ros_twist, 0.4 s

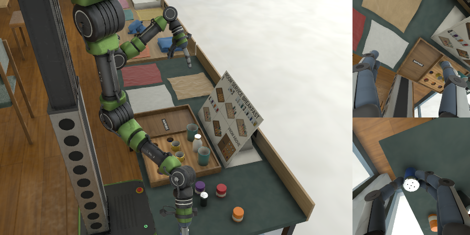R 268 -563 53, 0 0 -100, 16 99 0, 24, tips 0 -23 145, 12 17 146, -12 19 147. L 447 252 303, 0 0 -100, 50 -87 0, 126, tips 0 75 145, 12 -74 147, -12 -74 147. Base. Camera 101 -1199 1135, 17 76 -63, 97 -22 -1

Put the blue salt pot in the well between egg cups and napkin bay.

right_twist: {linear: {x: -0.001, y: -0.001, z: 0.035}, angular: {x: 0.00, y: 0.00, z: 0.00}}
right_gripper: {position: 0.009}
right_thumb: {thumb_x: 0.000, thumb_y: 0.000, thumb_z: 0.000}
right_index: {index_x: 0.000, index_y: 0.000, index_z: 0.000}
right_middle: {middle_x: 0.000, middle_y: 0.000, middle_z: 0.000}
left_twist: {linear: {x: 0.000, y: 0.000, z: 0.000}, angular: {x: 0.00, y: 0.00, z: 0.00}}
left_gripper: {position: 0.126}
left_thumb: {thumb_x: 0.000, thumb_y: 0.000, thumb_z: 0.000}
left_index: {index_x: 0.000, index_y: 0.000, index_z: 0.000}
left_middle: {middle_x: 0.000, middle_y: 0.000, middle_z: 0.000}
cmd_vel: {linear: {x: 0.000, y: 0.000}, angular: {z: 0.000}}
